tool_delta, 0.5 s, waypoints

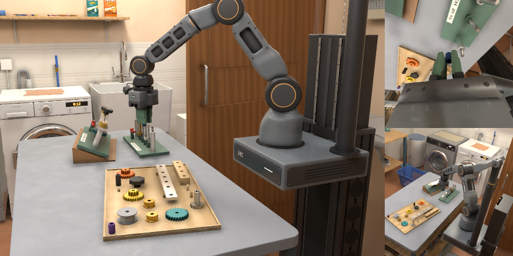R -168 303 1342, 0 100 -1, 59 0 81, 14. Base. Camera 439, 0 24 97, 100 0 0

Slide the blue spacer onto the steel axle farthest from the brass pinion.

R537557504499501503486 B500500500
